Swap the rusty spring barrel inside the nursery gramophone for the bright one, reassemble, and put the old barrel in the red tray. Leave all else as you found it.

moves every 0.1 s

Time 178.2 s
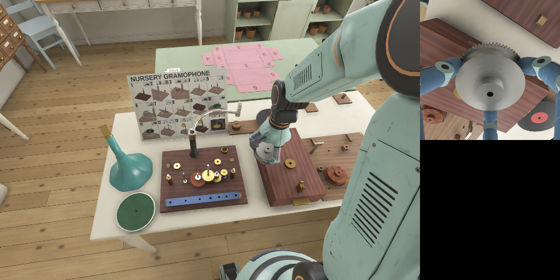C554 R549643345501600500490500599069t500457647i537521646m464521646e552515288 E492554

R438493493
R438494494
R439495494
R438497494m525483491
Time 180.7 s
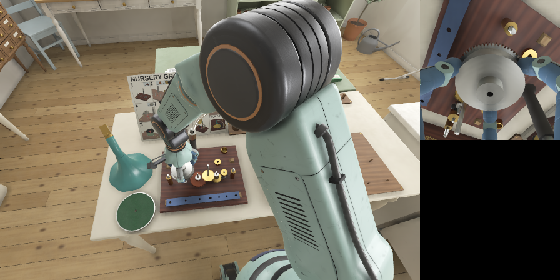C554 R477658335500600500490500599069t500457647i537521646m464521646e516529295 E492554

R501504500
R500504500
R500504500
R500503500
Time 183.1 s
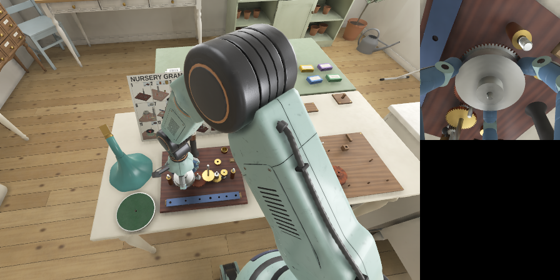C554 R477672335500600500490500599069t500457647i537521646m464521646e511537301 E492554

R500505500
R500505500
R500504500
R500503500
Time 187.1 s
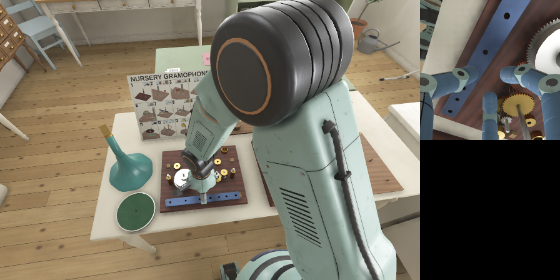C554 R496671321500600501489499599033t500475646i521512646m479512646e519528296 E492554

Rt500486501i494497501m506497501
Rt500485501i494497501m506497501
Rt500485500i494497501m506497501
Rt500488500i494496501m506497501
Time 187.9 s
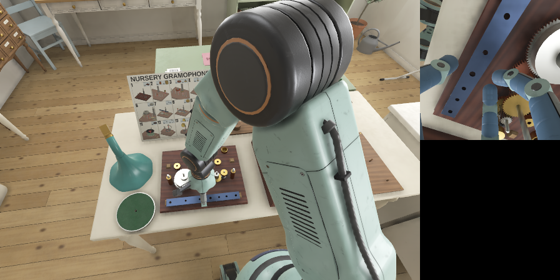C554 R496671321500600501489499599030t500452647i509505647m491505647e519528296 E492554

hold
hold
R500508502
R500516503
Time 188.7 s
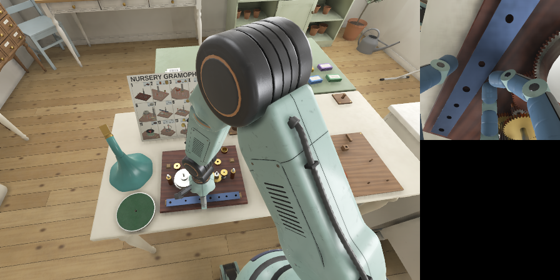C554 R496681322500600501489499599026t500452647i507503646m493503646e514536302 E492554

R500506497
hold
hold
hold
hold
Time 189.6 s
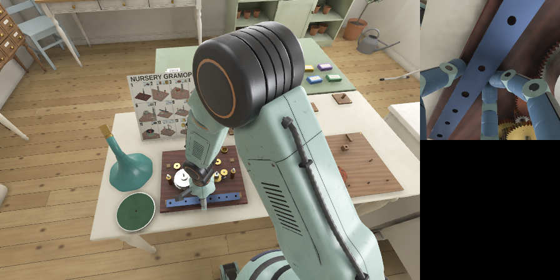C554 R495683321500600501489499599020t500461647i507503646m493503646e514537303 E492554

Rt500511499
Rt500511498
Ri497499499m502499499
R500500502t500510498i496497498m503498498
Ri494496497m505497497
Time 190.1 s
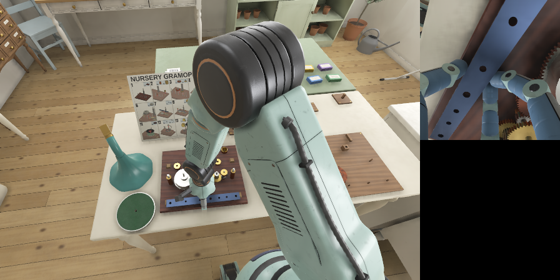C554 R496683321500600501489499599019t500463648i507504646m493504646e514537303 E492554

Ri496497498m503498498
Ri498499499m502499499
Ri499499499
R500498502m502499499
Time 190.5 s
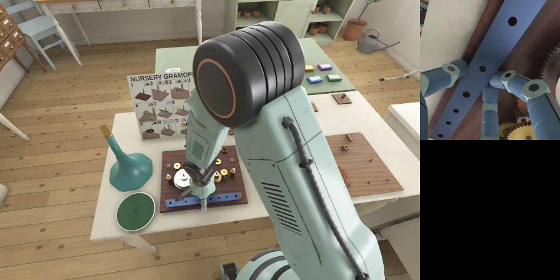C554 R496683321500600501489499599019t500463648i507504646m493504646e514537303 E492554

R500490502
R500480502i497498498
R500471501i495495497m502495498
R500463501i494492495m504493496
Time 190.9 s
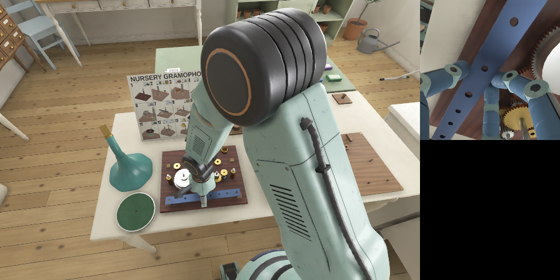C554 R496675321500600501489499599019t500466648i507506647m493506647e517531299 E492554

R500455504i494491495m505490495
R499449509i494490494m505489494
R498449517499500500500i495490495m505489495
R497454525
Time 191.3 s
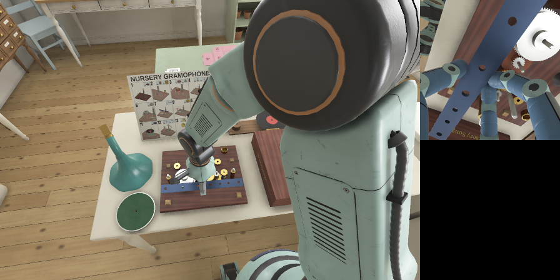C554 R495654325500600501489499599018t500463648i506502645m493502645e527520288 E492554

R496469534
R496486539
R497503531
R498512518
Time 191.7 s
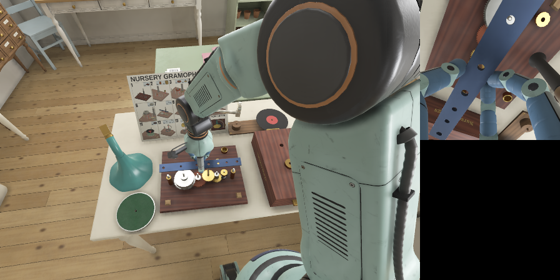C554 R494647339500600500489500599018t500462648i506501645m493501645e528521291 E492554

R499510507500500500500
hold
hold
hold
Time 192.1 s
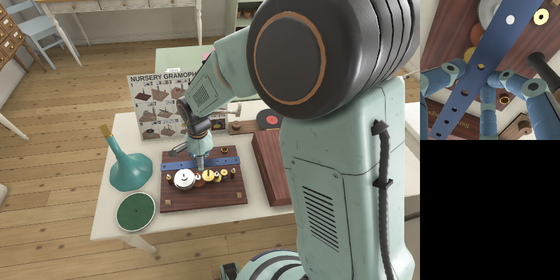C554 R493649341500600500489500599018t500462648i506501645m493501645e527523293 E492554

R500501500
R500503501498500500500
R500504501
R500505501498500500500
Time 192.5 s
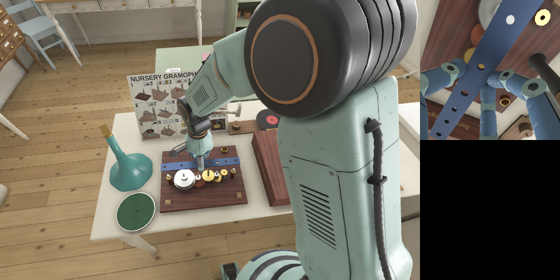C554 R493651342500600499489501599018t500462648i506501645m493501645e527524295 E492554

R500505501497500500500
R500505501497500500500
R500504501498500500500
R500504500
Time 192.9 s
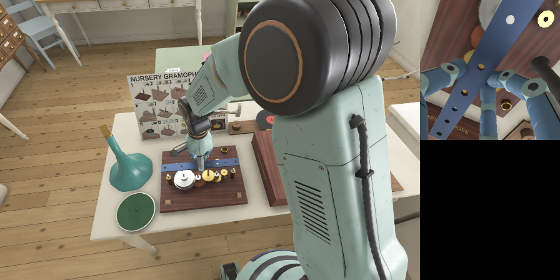C554 R493653342500600495489505599018t500462648i506501645m493501645e526526297 E492554

R500505500
R500504500
R500504500
R500504500
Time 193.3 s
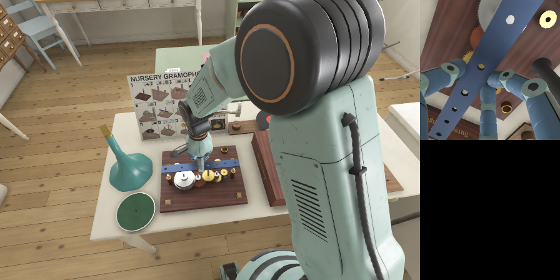C554 R493655342500600495489505599018t500462648i506501645m493501645e525527298 E492554

R500505500
R500505500
R500505500
R500505500
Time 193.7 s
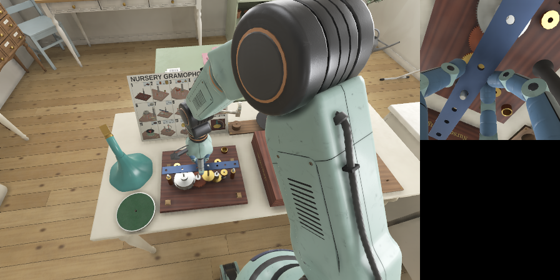C554 R493658342500600495489505599018t500462648i506501645m493501645e524528300 E492554

R500504500
R500504500
R500505499
R500505499
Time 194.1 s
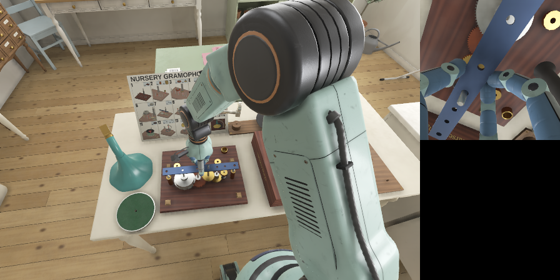C554 R493660342500600495489505599018t500462648i506501645m493501645e523530301 E492554

R500505500
R500505500
R500504500
R500504500
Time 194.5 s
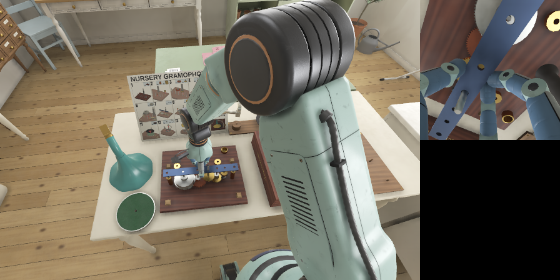C554 R493663342500600495489505599018t500462648i506501645m493501645e523531302 E492554

hold
hold
hold
hold
R500502500499500499500
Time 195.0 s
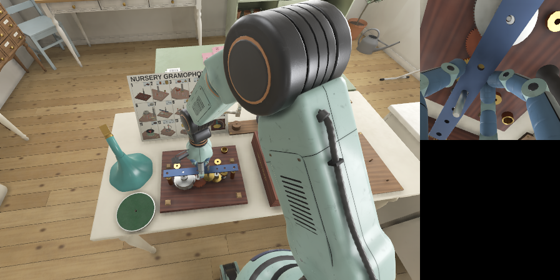C554 R493664342500600495489505599018t500462648i506501645m493501645e522531303 E492554

R500504500498500499500
R500505500
R500504500499500500500
R500503500
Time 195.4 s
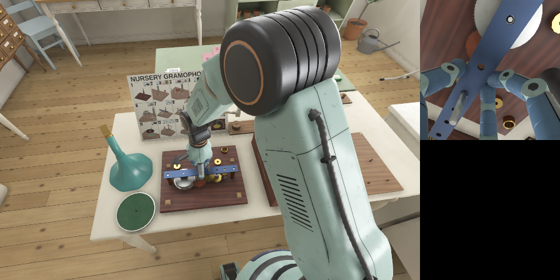C554 R493666342501600493489507599018t500462648i506501645m493501645e522533304 E492554

R500503500
R500504499
R500505499
R500505500
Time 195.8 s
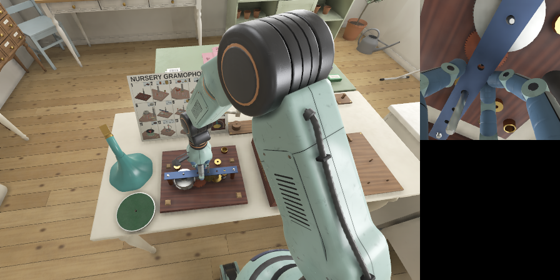C554 R493668342501600493489507599018t500462648i506501645m493501645e521535305 E492554

R500504500
R500503500
R500504500
R500504500
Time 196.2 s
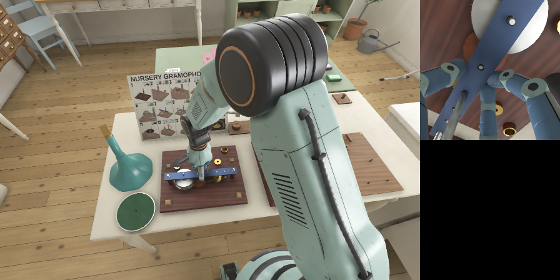C554 R493670342501600493489507599018t500462648i506501645m493501645e520536306 E492554

R500504500
R500503500
R500499500
hold
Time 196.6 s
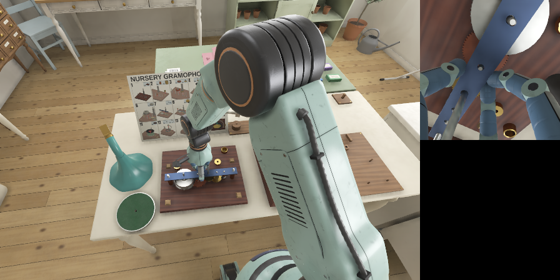C554 R493671342501600493489507599018t500462648i506501645m493501645e520536307 E492554

hold
hold
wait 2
Rt500502499i505503501m499499500
Rt500488500i504502500m496502500
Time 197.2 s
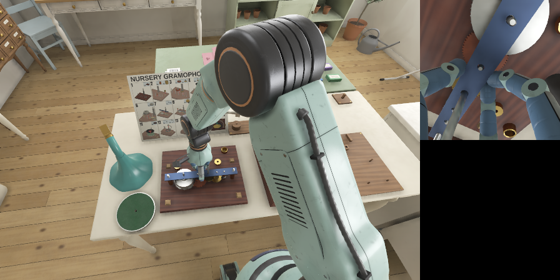C554 R493671342501600493489507599019t500461648i507501645m493501645e520536307 E492554

Rt500488500i504502500m496502500
Rt500487500i505502500m496502500
R501501500t500492499i504502501m494503501
Rt500500498i502502501m497503501
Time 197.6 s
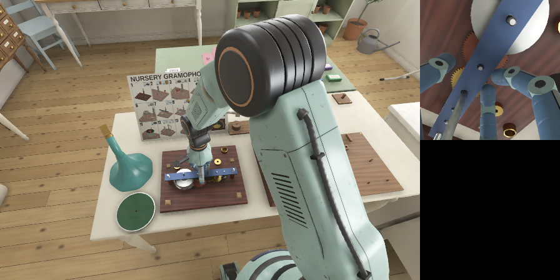C554 R493671342501600493489507599036t500447648i513504645m489504645e520536307 E492554

Rt500504499i500502501m499503501
Rt500505499i499502501
Rt500504500
hold
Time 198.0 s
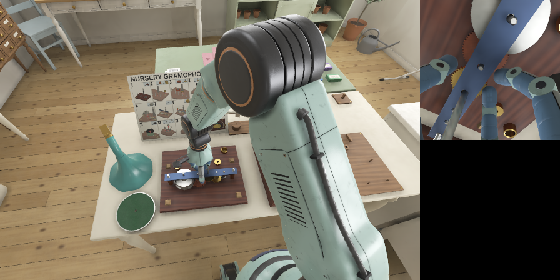C554 R493671342501600493489507599034t500453647i512507647m487507646e520536307 E492554

Rm501500500
hold
R500498500t500506500i512507500m488507500
R500488500t500512500
R499477500500499500500t500512500
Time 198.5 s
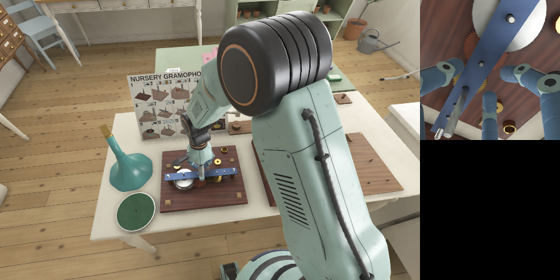C554 R493667342501600493488507599042t500461647i521512647m479512646e521535306 E492554

R496465501500494500500t500513499i505503500m495503500
R490458504500488500500t500501499i499500499m501500499
R480455508501478501500t500504498i491496497m509495497
R470459513501468501500t500502499i498499499m502499499
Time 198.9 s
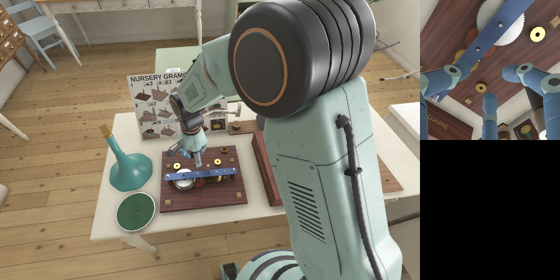C554 R487649345501600495464506593035t500468646i519511645m481511645e523527298 E492554

R460472516501462501500t500510498i493496497m507496497
R456490518501458502500t500513497i489493495m511494495
R464519515501458502500t500514496i486492493m514492493
R476542510502459502500t500496503i509505504m491505504
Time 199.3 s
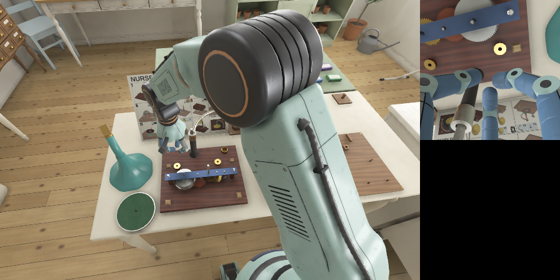C554 R470650351502600497416503554009t500482642i509505640m491505640e516533300 E492554

R486552505502463502500t500491504i514508506m486508506
R493550502501469502500
R498540501501478502500
R500527500501487502500
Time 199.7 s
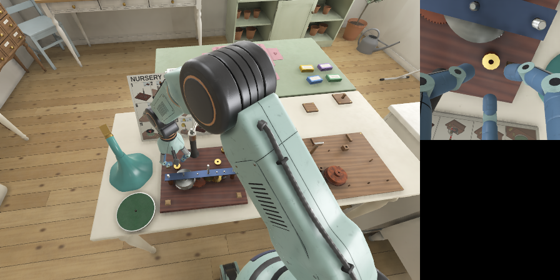C554 R467669352500600499401500515039t500472647i523513647m476513646e508544306 E492554

R501513499501494501500
hold
R500500500500500500500
hold
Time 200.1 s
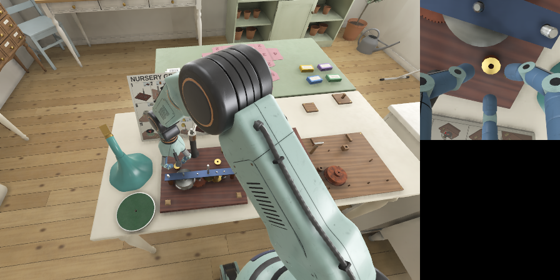C554 R468671352500600500401500512039t500472647i524514647m476514647e508546308 E492554

R500502500t500502500i498499500m501499500
R499511500t500501500i499500500m501500500
R499522500
R499525500
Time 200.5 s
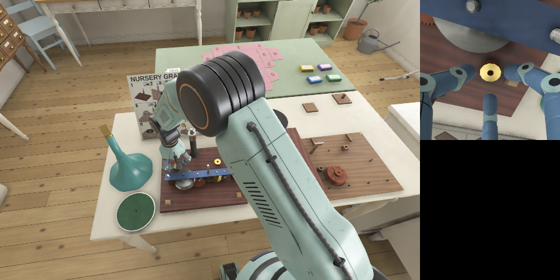C554 R467676352500600500401500512038t500473647i523513647m477514646e506549309 E492554

R499522499
R500513499
R500505500
hold
hold
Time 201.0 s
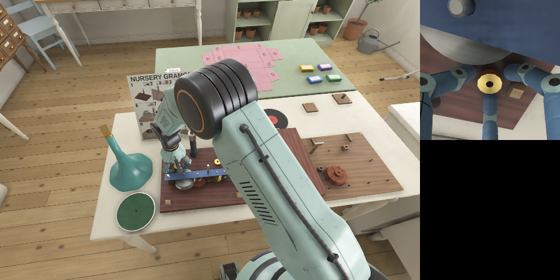C554 R467682352500600500401500512038t500473647i523513647m477514646e505553311 E492554

Rt500506500i495497500m505497500
Rt500503499i498499499m501499499
Rt500506498i492495497m507496497
Rt500510496i487492494m513492494
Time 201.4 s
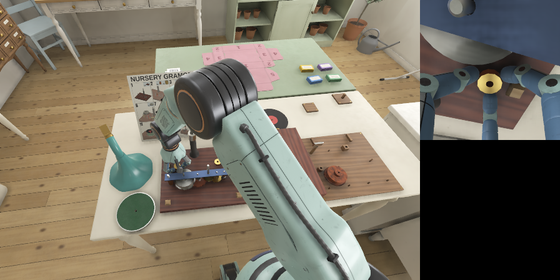C554 R467682352500600500401500512026t500478645i518510645m482511645e505553311 E492554

Rt500513495i484490492m516491493
Rt500498501i502501501m497502502
Rt500502499i496498499m502499500
Rt500508497i490494495m509495496
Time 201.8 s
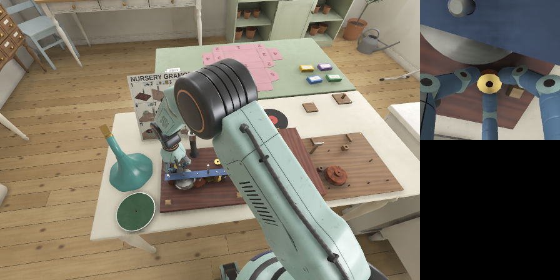C554 R467682352500600500401500512024t500479645i516510645m483510645e505553311 E492554

R500498500t500511495i486492493m513493493
R499489500500499500500i488492493
R495478501500495500500t500511496i487492493m513493494
R482470503500481500500t500510496
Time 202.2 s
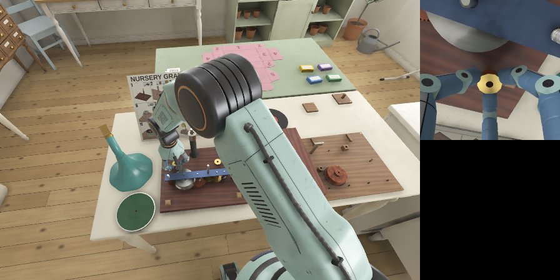C554 R465676352500600500400500505021t500480645i516509645m484509645e505551309 E492554

R470466506500466500500m512494494
R464466505500457500500
R462466503500451500500
R465469499500449500500
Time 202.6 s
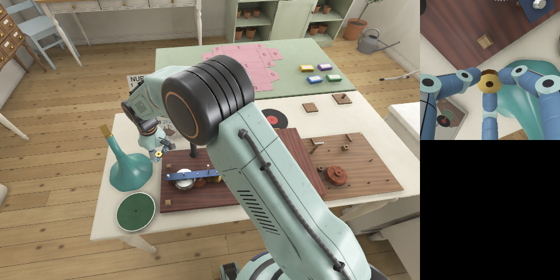C554 R450661354500600500419500442021t500480645i516509645m484509645e502549305 E492554

R468472494500449500500
R475476484500449500500
R485482474499449500500
R506493470499450500500
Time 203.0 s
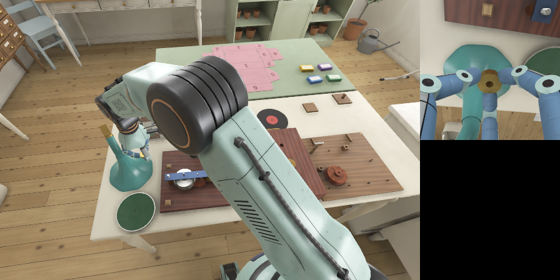C554 R441652345500600500482500402021t500480645i516509645m484509645e499546300 E492554

R526503470500449500500
R539509475500451500500
R542510480499456500500
R536508486499467500500
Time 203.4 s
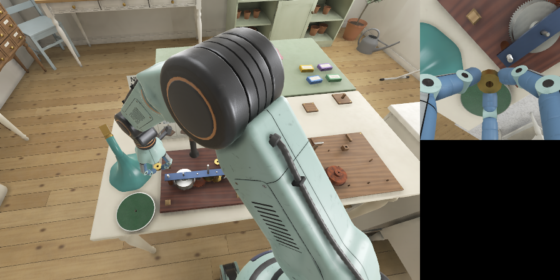C554 R457655335500600500549500413021t500480645i516509645m484509645e506535295 E492554

R527506491499478500500
R515503496500489500500
hold
R500500500500499499500
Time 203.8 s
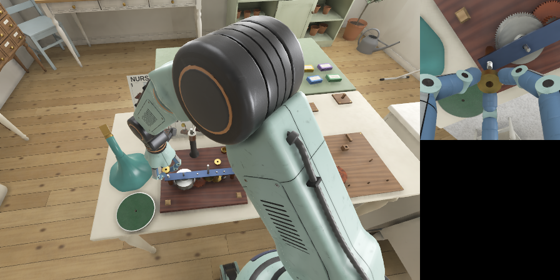C554 R463657334500600500561500421021t500480645i516509645m484509645e510532294 E492554

hold
Ri487491493m513495493
hold
R500502500
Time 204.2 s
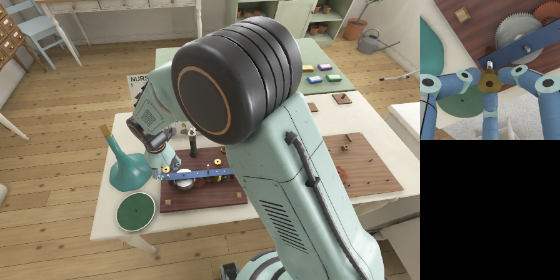C554 R463657334500600500562500421021t500480645i517509645m485510644e509532294 E492554

R500505500
R500506500
R500505500
R500505499i485492493m511494495
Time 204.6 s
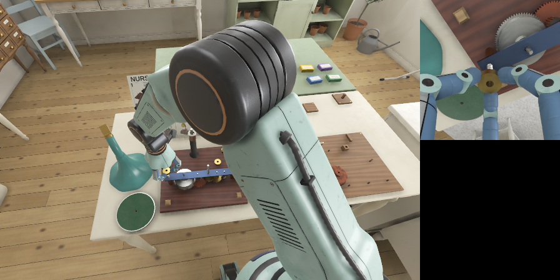C554 R463659334500600500562500421021t500480645i517509645m485510644e508534295 E492554

R500505499
R499506499
R499506500
R500505500
